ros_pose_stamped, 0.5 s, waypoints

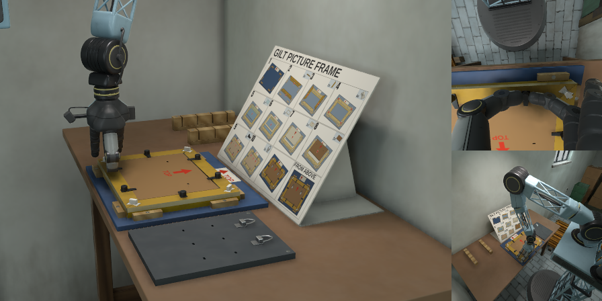R 398 74 31, 0 0 -100, 19 98 0, 8, tips 0 -19 157, 30 115 165, 0 13 160, -30 120 161. Base. Camera 26 -1308 538, 42 85 -31, 90 -45 0
pose: {position: {x: 0.3979, y: 0.0742, z: 0.0313}, orientation: {x: -0.094, y: -0.996, z: 0.001, w: 0.001}}
gripper: {position: 0.0084}
thumb: {thumb_x: 0.0000, thumb_y: -0.0185, thumb_z: 0.1574}
index: {index_x: 0.0303, index_y: 0.1154, index_z: 0.1650}
middle: {middle_x: 0.0000, middle_y: 0.0131, middle_z: 0.1596}
ring: {ring_x: -0.0303, ring_y: 0.1203, ring_z: 0.1610}
base: {forward: 0.0000, left: 0.0000, turn_left: 0.000}

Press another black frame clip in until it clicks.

pose: {position: {x: 0.3979, y: 0.0736, z: 0.0315}, orientation: {x: -0.042, y: -0.999, z: -0.003, w: 0.000}}
gripper: {position: 0.0000}
thumb: {thumb_x: 0.0000, thumb_y: -0.0107, thumb_z: 0.1533}
index: {index_x: 0.0303, index_y: 0.1156, index_z: 0.1650}
middle: {middle_x: 0.0000, middle_y: 0.0006, middle_z: 0.1531}
ring: {ring_x: -0.0303, ring_y: 0.1206, ring_z: 0.1611}
